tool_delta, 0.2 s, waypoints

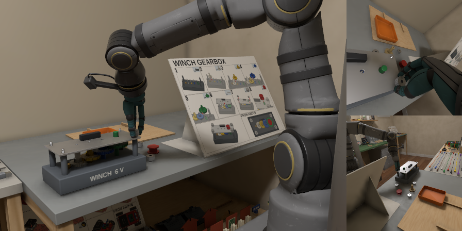R -94 190 729, 0 100 -2, 16 2 99, 18, tips 13 24 105, 21 55 105, 4 54 105. Base. Camera 290, 0 20 98, 100 1 0

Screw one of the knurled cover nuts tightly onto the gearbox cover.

R499501500498499390507t500498499i500505500m500504500 B501500500
